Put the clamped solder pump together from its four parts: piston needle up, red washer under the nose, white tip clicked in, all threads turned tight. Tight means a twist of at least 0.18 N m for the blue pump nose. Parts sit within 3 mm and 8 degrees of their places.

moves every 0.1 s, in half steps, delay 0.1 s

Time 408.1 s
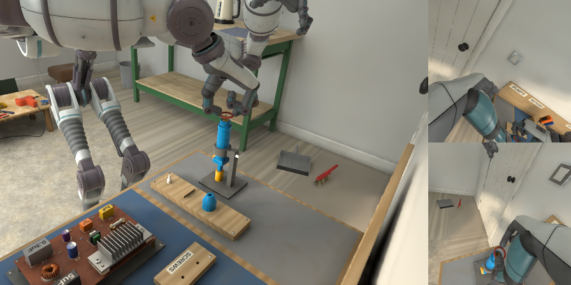C530 R514575410492599514598506518013t525534634i526579636m509555581e380517380 L545522467458540419409474533119t521514652i530370654m506370654e546582596

R502510499
R500512500
R500510500
R500510500
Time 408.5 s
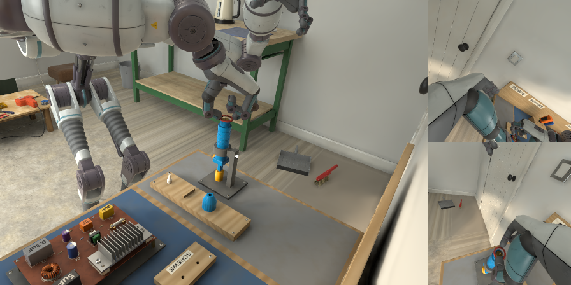C530 R514577410491598516598506518013t525534634i526579636m509555581e381518380 L545522467458540418409474533119t521514652i530370654m506370654e546582596

R500510500
R500514500
R500518500
R500520500
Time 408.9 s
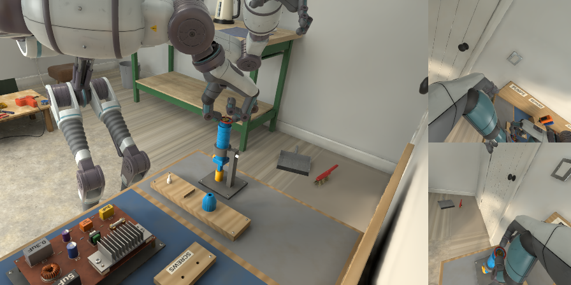C530 R514578410491598515598506518013t525534633i526580636m509555581e381519380 L545522467458540418409474533119t521514652i530370654m506370654e546582596

hold
R502518499
hold
hold
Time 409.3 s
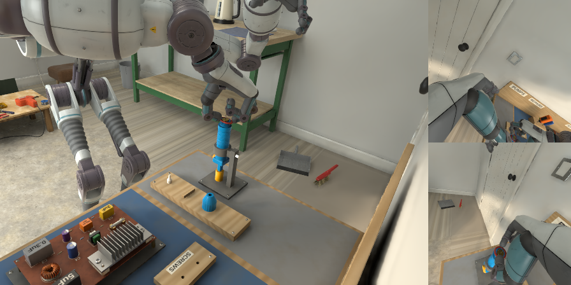C530 R514579410491598515598506518013t525534632i526580636m509555581e381519379 L544522468458540418409474533119t521514652i530370654m506370654e546582596

Rt500501499i501498499
Ri500501501
Rt500501498i499502501
Rt500500498i499502500
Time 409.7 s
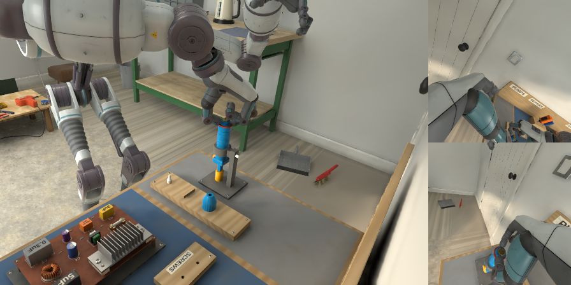C530 R514581410491598515598506518013t525533634i526579636m509555581e381520379 L545522467458540419409474533119t521514652i530370654m506370654e546582596

Rt500499499i499503500
Rt500499499
Rt500495499i499506500m500500501
Rt499492500i499507499m500499506
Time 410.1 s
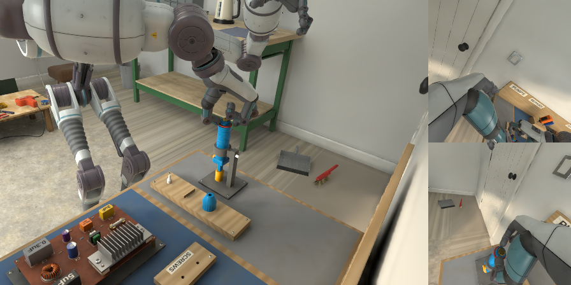C530 R514581410491598515598506518016t525532633i525583636m509555581e381520379 L545522467458540418409474533119t521514652i530370654m506370654e546582596

Rm500500507
Rt499498501m500500508
R500494500t500502501m500500506
R500486500
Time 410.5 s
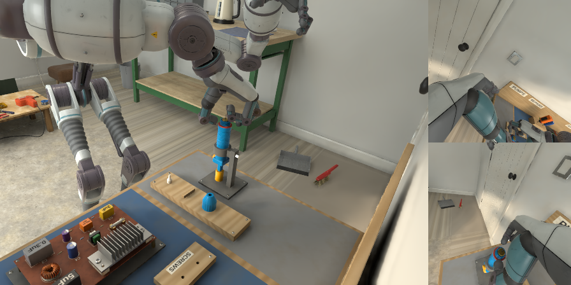C530 R514581410491598515598506518026t524525633i525589635m509554589e381520379 L545522467458540418409474533119t521514652i530370654m506370654e546582596

R500474500t500502500i500499500
R498464501e497476505
R498460501m499500501
R500462500
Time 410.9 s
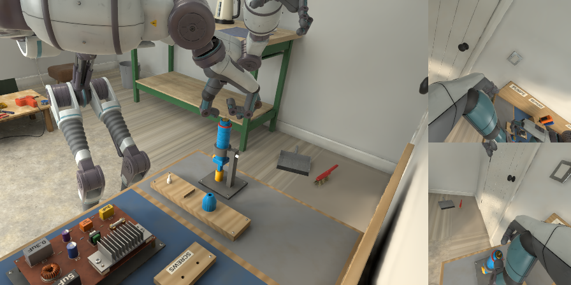C530 R514575409491598515598506518023t524527633i525589635m509554592e381517380 L545522467458540419409474533119t521514652i530370654m506370654e546582596

R501474502
R500488500
hold
hold
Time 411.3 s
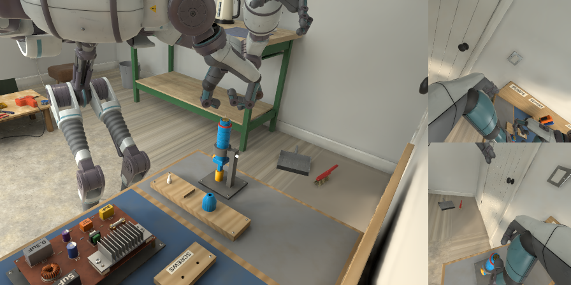C530 R514570410491598515598506518023t524528633i525588635m508554593e381515380 L545522467458540418409474533119t521514652i530370654m506370654e546582596

hold
Rt500499502i500502503m500500501
Rt500493510i500510512m500502514
Rt500479519i501525519m499518542
Rt499467518i506534515m499545556
Rt500466509i506530506m501571545
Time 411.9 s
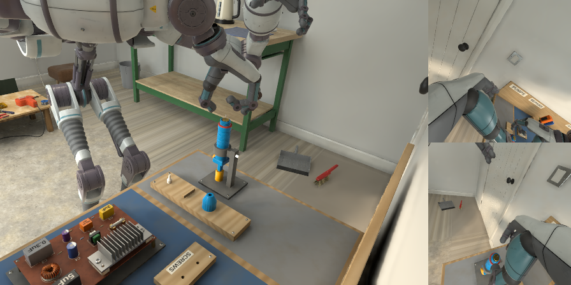C530 R514570410491598515598506518049t525515648i525607652m507560622e381515380 L545522467458540418409474533119t521514652i530370654m506370654e546582596

Rt497479500i508515500m502553521
Rt498491498i505505499m502532503
Rt498497499i503501500m501513499
hold
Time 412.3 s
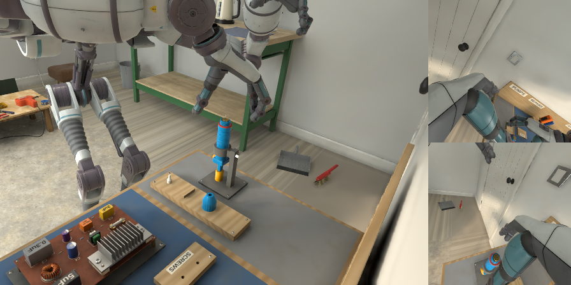C530 R514570410491598515598506518119t522487652i534630654m509624655e381515380 L545522467458540418409474533119t521514652i530370654m506370654e546582596

Rt500502501i500499500m500498500
R498500484498500501500t500506501i500496501m500492500
R492502463496502499500t500509501i500493500m500488500
R485510438495504497500t500511501i500493500m500489500
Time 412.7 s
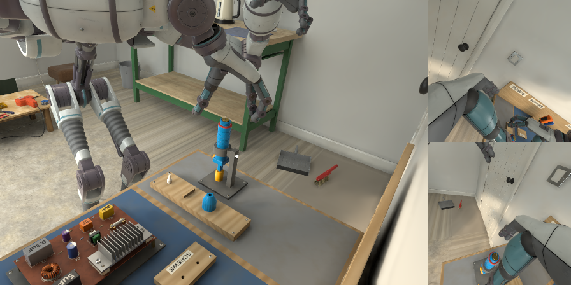C530 R514570407491599514598507518114t522489653i533624656m509623654e381515380 L545522467458540418409474533119t521514652i530370654m506370654e546582596

R480520420493504496500t500511501i500493499m500489500e466514490
R479538416490504494500i500492499m500489500e468518490
R483554422488506495500i500491500m500489500e468522490
R485570436490506494500t499501498i500490500m500495500e477530490
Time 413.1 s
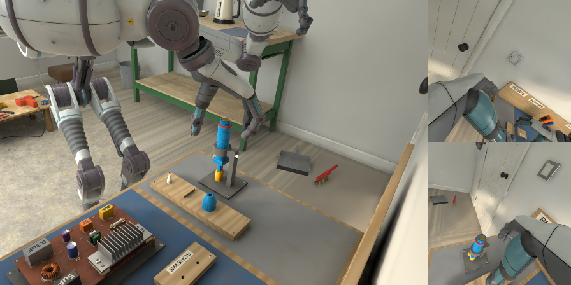C530 R510576391494599509599504514088t522503655i533614655m509609654e375518378 L545522467458540419409474533119t521514652i530370654m506370654e546582596

R489578451490504494500t499504499i500489500m500495500e479528491
R491580465491504496500t500508499i500496500
R496566476493504496500t500510500i500496500
R494560485493504496500i500496500m500495500
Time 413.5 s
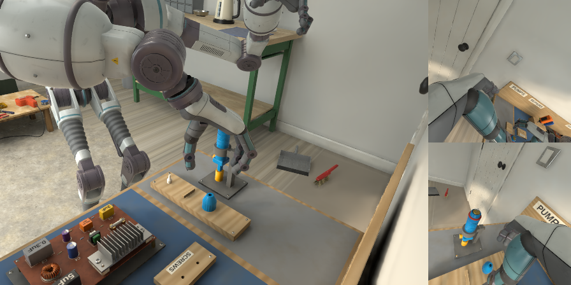C530 R508591382498600503599502511075t521508653i533604655m509603654e371524377 L545522467458540418409474533119t521514652i530370654m506370654e546582596

R495546491t499500500i501500500m500499500
R499534496t500501500i500499500e496506499
R501524498498502499500t500501500i500501500m500502500e502504499
R500514500e500500500
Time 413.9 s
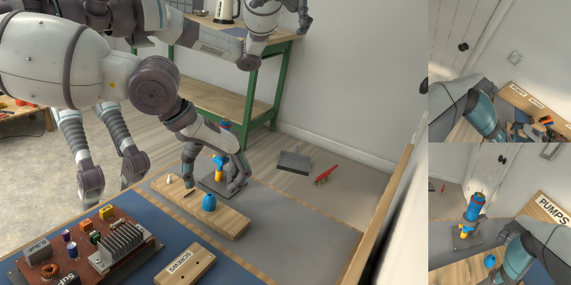C530 R507601380500600500600500509070t521512653i534603655m509601654e369528376 L545522467458540419409474533119t521514652i530370654m506370654e546582596

R500504500500500500500
hold
hold
hold
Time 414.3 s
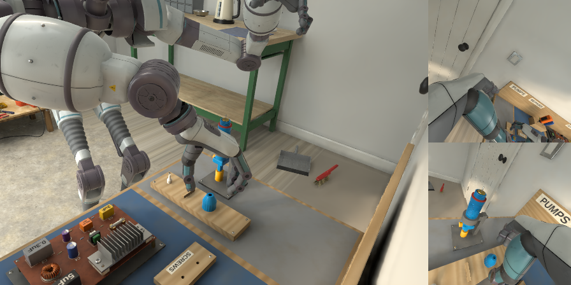C530 R507602380500600500600500509069t521513653i534602655m509602654e370529376 L545522467458540418409474533119t521514652i530370654m506370654e545582596

R500520500i500499500m500499500
R498538501t500504500i500496500m500496500
R499550502t500508500i500492500m500495500
R498544501t500510500i500495500m500495500
R499534502t500504500i500495500m500495500e502508499
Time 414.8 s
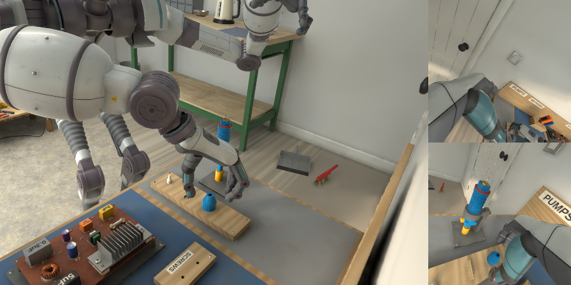C530 R507608380500600500600500509062t521516654i534599655m509599654e370532376 L545522467458540418409474533119t521514652i530370654m506370654e545582596

R500522500t500503500i500496500m500495500
Rt500503499m500498499
R500504500t501519496i499490498m500492498
Rt500501500i500499500m500499500
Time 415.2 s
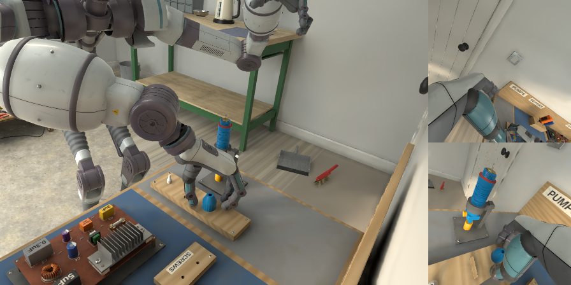C530 R507613380500600500600500509050t521522653i534593655m509593654e371534375 L545522467458540418409474533119t521514652i530370654m506370654e546582596

Rt501509499i500495499m500495500
Rt499491502i501504501m500503502
Rt500500501i500498501m500498501
Rt500501501i500497501m500496501
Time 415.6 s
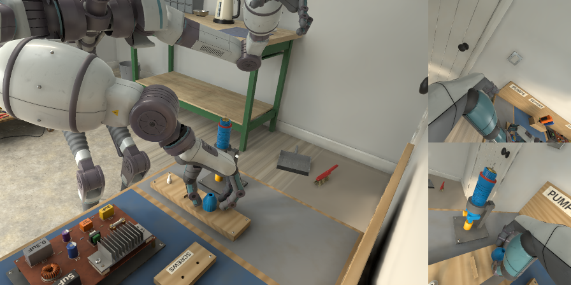C530 R507613380500600500600500509040t522529653i534589654m509590654e371534375 L545522467458540418409474533119t521514652i530370654m506370654e546582596

Rt500505500i500495500
Rt500505500i500493500m500494500
Rt500505500i500493500m500494500
Ri500494500m500494500
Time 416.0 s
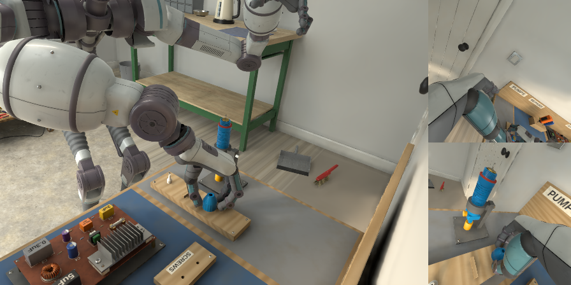C530 R507613380500600500600500509031t522533653i534583655m509584655e371534375 L545522467458540418409474533119t521514652i530370654m506370654e546582596

Rt500504500i500493500m500494500
Rt500499500i500498500m500494500
Rt500504499i500497499m500498499
Rt501512497i499495498m500496498
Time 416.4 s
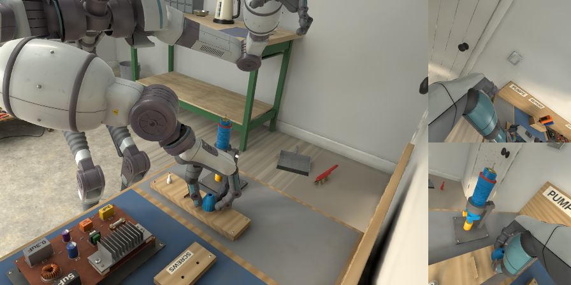C530 R507613380500600500600500509026t521532654i534579656m509578656e371534375 L545522467458540418409474533119t521514652i530370654m506370654e546582596

Rt501519495i499492497m500495496
Rt501514497i499494498m500495498
Rt501514497i499493498m500494498
Ri499492498
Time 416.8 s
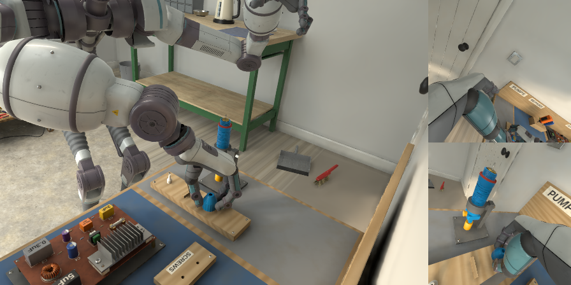C530 R507613380500600500600500509023t521535653i534579655m509579654e371534375 L545522467458540418409474533119t521514652i530370654m506370654e546582596

R500492500
R500476500
R501454504500494500500t502515496m499493497
R503434510500484500500
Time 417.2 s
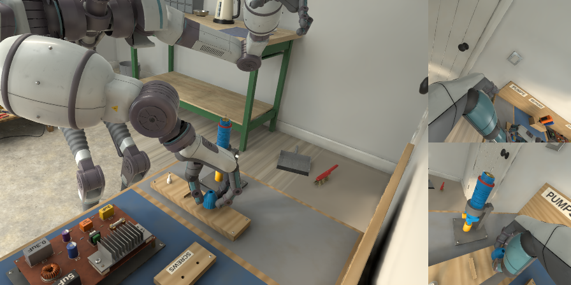C530 R507610380500600500600500509023t521535653i534579655m509579655e370533375 L545522467458540419409474533119t521514652i530370654m506370654e546582596

R504418514500474500500e505480503
R507404517500468500500t502516495i498491497m500492497e509480504
R508396523500464500500t502518495i498490497e520478505
R507396527501462502500e522482506
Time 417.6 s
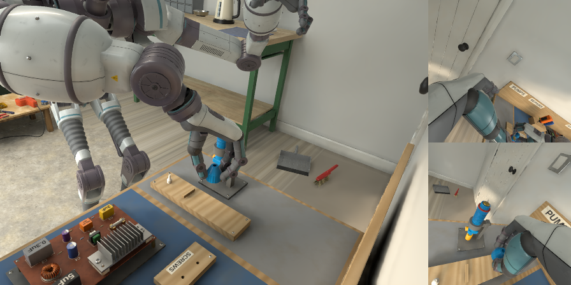C530 R508592383500600499596500528023t522535653i534579655m509579654e371529376 L545522467458540418409474533119t521514652i530370654m506370654e545582596

R510396530502462501500e531478508
R511398534502462501500e541470512
R513406542501464502500
R519412553500464500500
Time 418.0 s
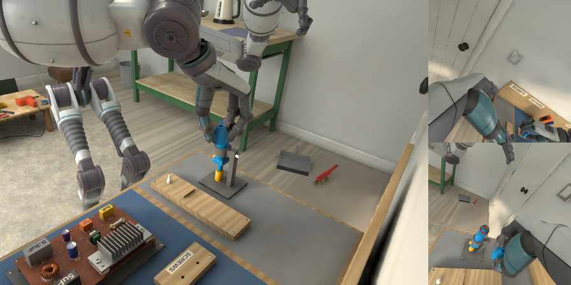C530 R510571389500600500585500553023t522535653i534579655m509579654e376525377 L545522467458540419409474533119t521514652i530370654m506370654e546582596

R519444561501468502500
R522472565501472502500e547490514
R520500559501476502500e536500511
R515514548500480500500e529508507
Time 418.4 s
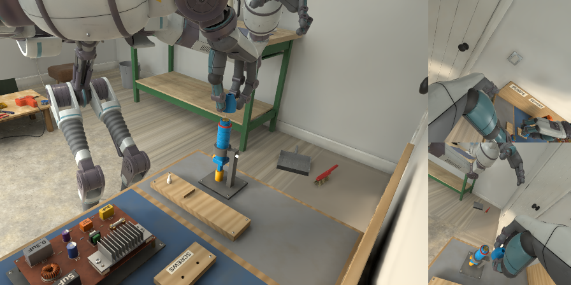C530 R514561402500600500571500570023t522535653i534579655m509579654e386521380 L545522467458540419409474533119t521514652i530370654m506370654e546582596

R508522531502486499500e519514503
R504522515502492499500
R502518506
R501508502500498500500
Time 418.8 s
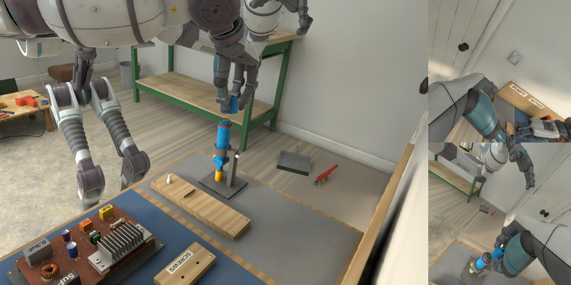C530 R515565408500600500564500576023t522535653i534579655m509579654e391523381 L545522467458540419409474533119t521514652i530370654m506370654e546582596

hold
hold
hold
hold
R492506508
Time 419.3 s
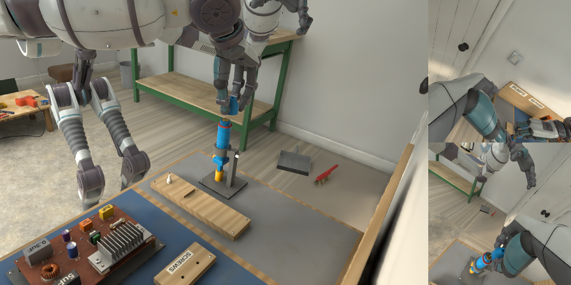C530 R516566408500600500564500577023t522535653i534579655m509579654e391524381 L545522467458540418409474533119t521514652i530370654m506370654e546582596

R485512514
R487520512
R493522504
R498522501
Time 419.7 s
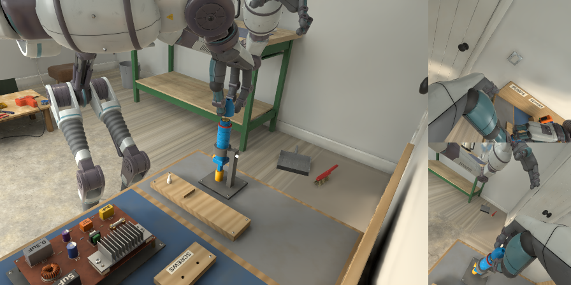C530 R513568410500600500564500577023t522535653i534579655m509579654e389525380 L545522467458540418409474533119t521514652i530370654m506370654e546582596

R500518500
R500514500
R500510500e500498500
R500508500
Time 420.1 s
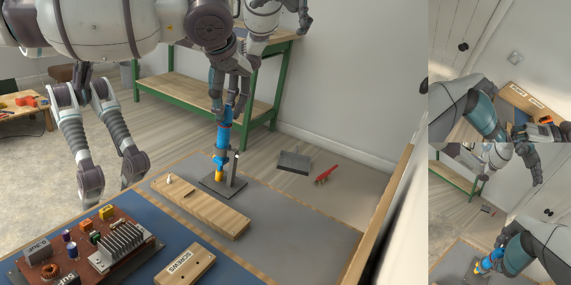C530 R513572410500600500564500577023t522535653i534579655m509579654e388528380 L545522467458540418409474533119t521514652i530370654m506370654e546582596

R500506500
R500508500
hold
hold
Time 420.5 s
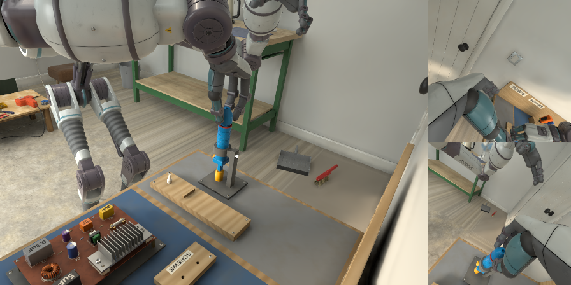C530 R513573410500600500564500577023t522535653i534578655m509579654e388527380 L545522467458540418409474533119t521514652i530370654m506370654e546582596

R502506499500520500500
R502506499500540500500
R500506500500560500500e453458496
R502506499500570500500
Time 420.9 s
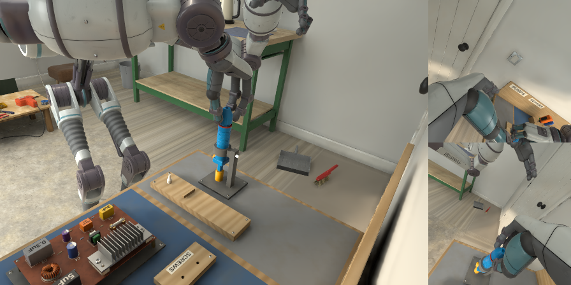C530 R513573410500600500577500564023t522535653i534578655m509578654e385526379 L545522467458540418409474533119t521514652i530370654m506370654e546582596

R502506501500574500500e458428507
R502506499499574498500
R502504499499572498500
R502504501499570498500
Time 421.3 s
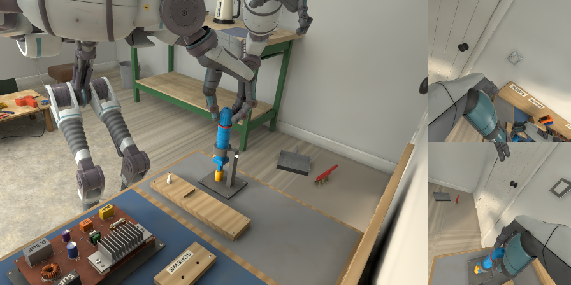C530 R513573410500600500599500517023t522535653i534578655m509578654e377512380 L545522467458540418409474533119t521514652i530370654m506370654e545582596

R502506501500568500500e509454518
R502506501498568501500e520498505
R502506499498574501500e527536493
R502506499498586501500e550550495
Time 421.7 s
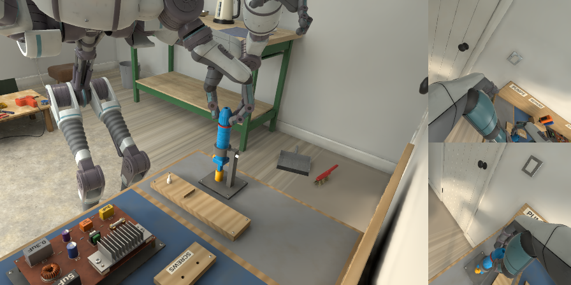C530 R513573410499600500595501468023t521535653i534578655m509578654e378503383 L545522468458540418409474533119t521514652i530370654m506370654e546582596

R502506499498596501500
R502506501498602501500
R502504501498604501500e597466544
R502506501499604502500e603468551
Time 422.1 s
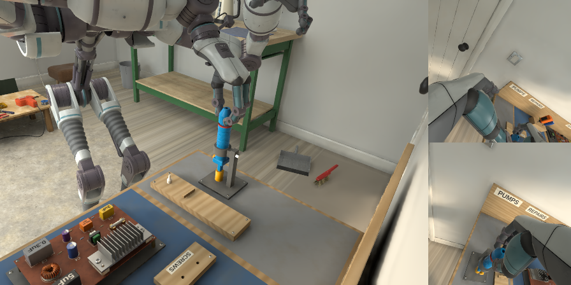C530 R513573410501600501553501415023t521535653i534578655m509578654e390507385 L545522467458540419409474533119t521514652i530370654m506370654e546582596

R502506499499604502500e605468559
R502504499497604503500
R502506501497604503500e594494555
R502506501499604504500e590484563
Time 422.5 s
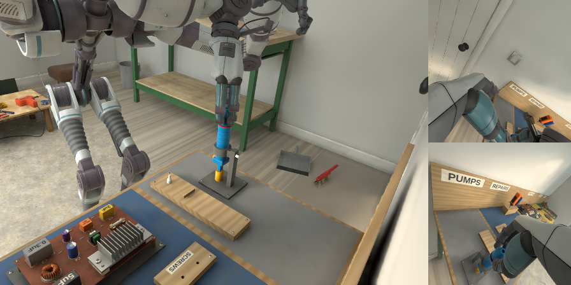C530 R513573410501600501482501402023t521535653i534578655m509579654e409502395 L545522468458540418409474533119t521514652i530370654m506370654e546582596

R502506501501604504500e581470569
R502506501499606502500t504519495e572464574
R502504499499600502500e560478562
R502504499501584502500e546496541
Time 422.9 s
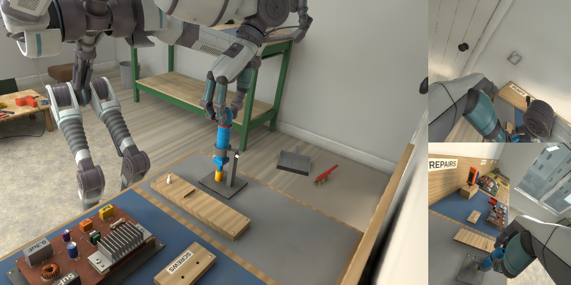C530 R513573410501600500420500440023t521535653i534578655m509579654e425497408 L545522467458540419409474533119t521514652i530370654m506370654e546582596

R502504499501562502500e531498529
R502504499500534500500
R502504499500512500500
hold
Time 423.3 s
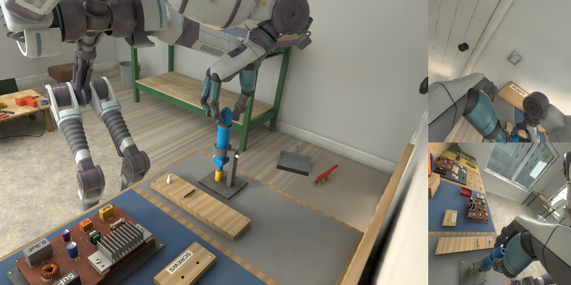C530 R513573410500600499404500474023t522536653i534578655m509579654e431495414 L545522467458540418409474533119t521514652i530370654m506370654e545582596

hold
R500502500500496500500t502512497i499493498m500495498
R500502500500492500500t501503500i500498500m500499500
R500502500501490502500t500499500i500501500m500501500
R500502500501488502500
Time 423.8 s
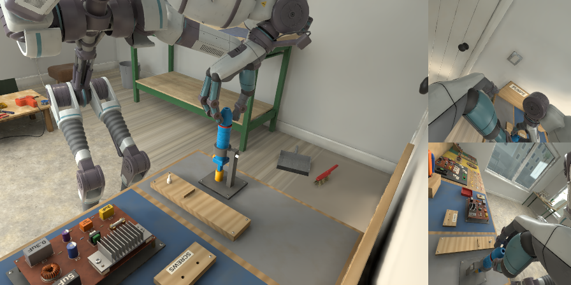C530 R513573410500600499404500471023t522535653i534579655m509579654e431495414 L545522467458540418409474533119t521514652i530370654m506370654e545582596

R500502500500480500500t499500500i500501500m500501500e494488502
R500502500502464499500t499500500i500501500m500501500
R500500500500440500500t500497500i500504500m500504500
R500500500499420498500t500493499i499509499m500509499e459466486
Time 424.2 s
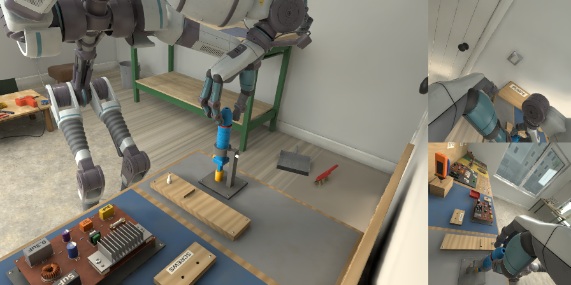C530 R513574410499600500410500457027t522533653i534581655m509580655e430493414 L545522467458540419409474533119t521514652i530370654m506370654e546582596

R500498500499408498500t500492499m500510499
R500498500500406500500t500496500i499504500m500505500e435484460
R500500500500406500500t500500501e428508443
R500502500499406498500m500498501e420534426
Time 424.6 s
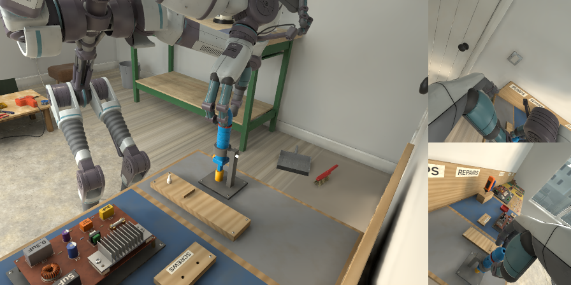C530 R513573410499600500452500412043t522526653i534589654m509590654e420488409 L545522468458540418409474533119t521514652i530370654m506370654e546582596

R499502498501406498500
R499500498501406498500t500501500
R498498501501406498500e407518447
R498500501501406498500
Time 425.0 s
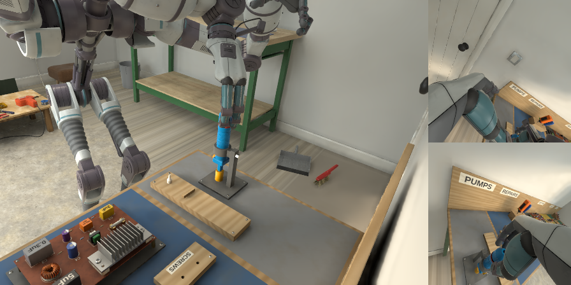C530 R514574410499600500518500402040t522527654i533588655m509588655e404493396 L545522467458540418409474533119t521514652i530370654m506370654e546582596

R499500498501404498500e410532452
R499502496501406498500
R499500498501410498500e427544462
R498502499502416499500
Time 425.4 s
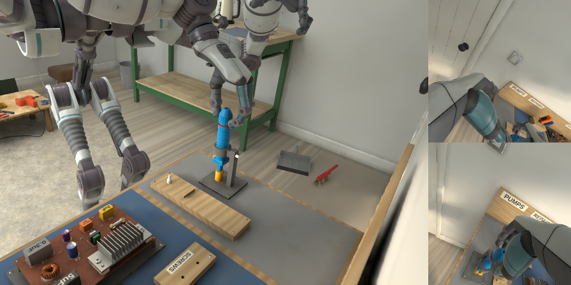C530 R513573410499600499576500435040t522528654i533588655m509588655e386499387 L545522467458540418409474533119t521514652i530370654m506370654e545582596

R499500498504420499500e453546473
R501502498504424499500
R501500498504428499500
R501500498504428499500e498582478
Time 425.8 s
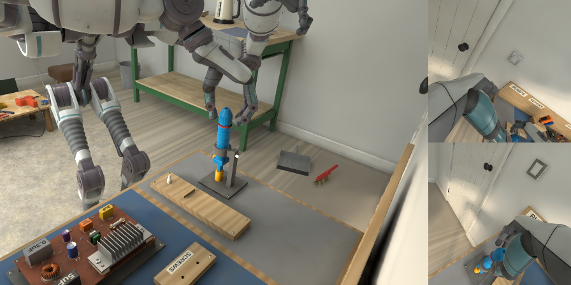C530 R513574410499600499599501487040t522528654i533588655m509588655e377508381 L545522467458540418409474533119t521514652i530370654m506370654e546582596

R501502498502428499500e513594480
R499504498502426499500
R500502500502422501500
R501500502502422501500e551554505
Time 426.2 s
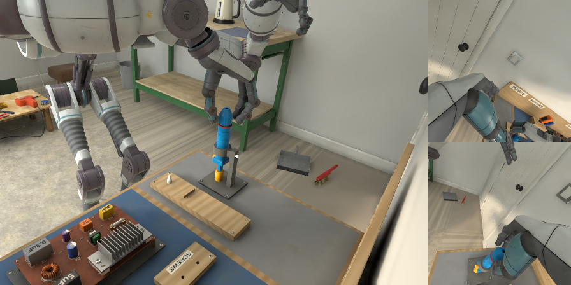C530 R513574410500600499592500539040t522528654i533588655m509588655e379525378 L545522467458540418409474533119t521514652i530370654m506370654e546582596

R502500501502430501500
R502500499502444501500
R500502500502468501500
hold
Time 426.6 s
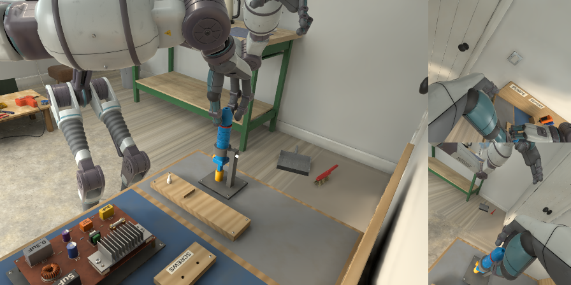C530 R513574410501600499563500578040t522528654i533588655m509588655e389535379 L545522467458540418409474533119t521514652i530370654m506370654e546582596

R500500500501500502500
hold
Rt500503500i500497500m500497500
Rt500506500i500495500m500495500
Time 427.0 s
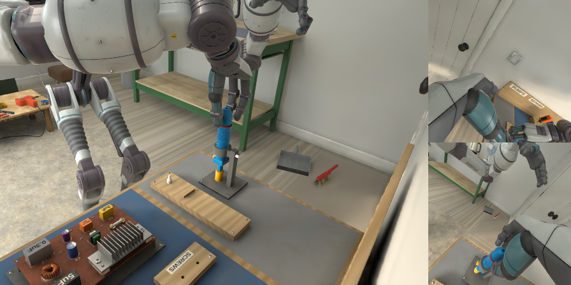C530 R513574410500600500559500581040t522528654i533588655m509588655e391535380 L545522467458540418409474533119t521514652i530370654m506370654e546582596

Ri500494500m500495500
R498500501t499506500i500494500m500495500
Rt499500500i500494500m500495500
Ri500494500m500495500
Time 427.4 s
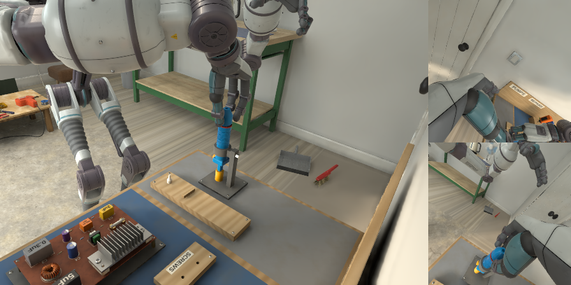C530 R513574410500600500559500581029t522533654i533582655m509583655e391535380 L545522467458540419409474533119t521514652i530370654m506370654e546582596

Ri500499500m500495500
Rm500498499
Rt501509498i500496499m500498499
Rt502515497i499493498m500496498
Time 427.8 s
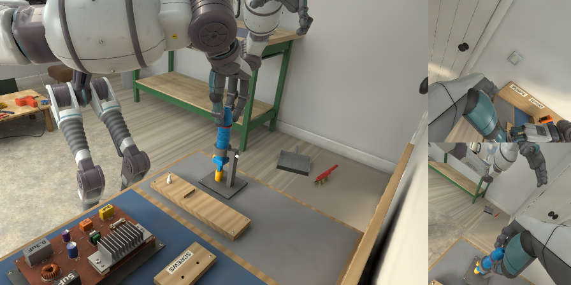C530 R513574410500600500559500581027t521531654i533580655m509578655e391535380 L545522467458540418409474533119t521514652i530370654m506370654e546582596

R499500498500506500500t502516496i499492498m500495498e496488499
R498496501500524500500t501514497m500494498
R498494501500544500500i499492498
R498496499500564500500t502515497i499492498
